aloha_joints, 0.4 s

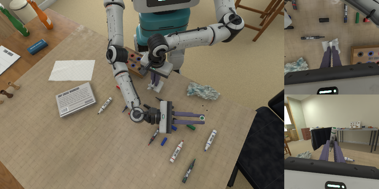R joints 60 8 -48 32 -41 64 -86, 658 55 996, 18 98 1, 96 -17 -22, 16. L joints 84 -5 -81 74 82 -97 43, 434 -99 944, 0 -2 -100, -58 -81 1, 7. Torso joints 369. Camera 807 -160 1598, -43 -2 -90, 10 99 -7
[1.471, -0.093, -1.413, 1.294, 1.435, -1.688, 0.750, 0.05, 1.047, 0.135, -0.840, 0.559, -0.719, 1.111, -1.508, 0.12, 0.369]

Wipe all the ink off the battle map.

[1.547, 0.180, -1.287, 1.490, 1.613, -1.783, 0.503, 0.05, 0.984, 0.245, -0.969, 0.926, -0.852, 0.920, -1.394, 0.00, 0.367]
